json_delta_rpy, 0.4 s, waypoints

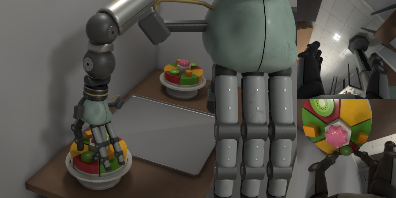R 617 -177 118, 13 12 -98, -71 71 0, 38, tips 0 -29 145, 23 95 135, 0 27 147, -23 95 136. L 430 359 515, 0 0 -100, 0 -100 0, 126, tips 0 76 145, 23 -74 147, 0 -74 147, -23 -74 147. Base. Camera 542 699 741, -7 -88 -47, -100 6 4

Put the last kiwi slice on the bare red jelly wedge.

{"right": {"position": {"x": -13.8, "y": -0.8, "z": 44.9}, "rotation": {"roll": 0.0, "pitch": 0.0, "yaw": 0.1}, "grip": 0.58, "thumb": {"thumb_x": 0.0, "thumb_y": -19.0, "thumb_z": 0.0}, "index": {"index_x": 0.0, "index_y": 7.0, "index_z": -6.2}, "middle": {"middle_x": 0.0, "middle_y": 18.6, "middle_z": 0.0}, "ring": {"ring_x": 0.0, "ring_y": 5.1, "ring_z": -4.3}}, "left": {"position": {"x": -0.4, "y": 0.1, "z": 0.1}}, "base": {"forward": 0.0, "left": -0.1, "turn_left": 0.0}}
